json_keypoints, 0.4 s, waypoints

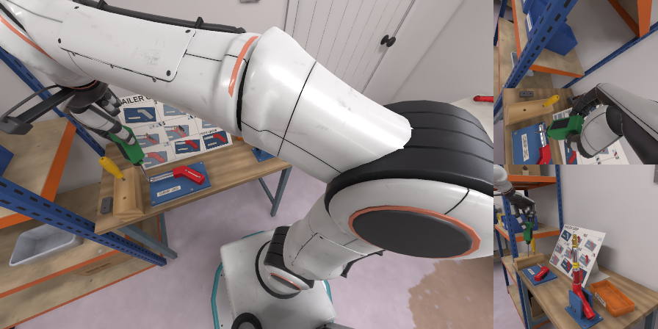R 447 362 299, 17 -16 -97, 70 72 0, 36, tips 20 38 177, 33 94 178, 9 96 178, -14 60 79, -31 59 72. Base. Camera 13 135 615, 59 -18 -78, -29 -96 0
{"arm": {"points": [427.4, 380.8, 415.4, 427.9, 342.1, 298.5, 466.8, 382.0, 298.7], "thumb": [20.1, 38.0, 176.7], "index": [33.2, 94.5, 177.9], "middle": [8.6, 95.5, 177.8], "ring": [-14.2, 60.4, 79.3], "little": [-31.0, 59.3, 72.1]}, "base": [0.0, 0.0, 0.000]}

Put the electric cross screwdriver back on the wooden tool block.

{"arm": {"points": [394.6, 421.7, 427.8, 419.0, 398.0, 311.0, 430.8, 436.6, 312.6], "thumb": [24.1, 72.0, 165.7], "index": [31.2, 77.4, 172.9], "middle": [8.0, 79.8, 171.8], "ring": [-14.4, 60.8, 78.9], "little": [-30.3, 59.3, 72.1]}, "base": [0.0, -0.1, 0.000]}
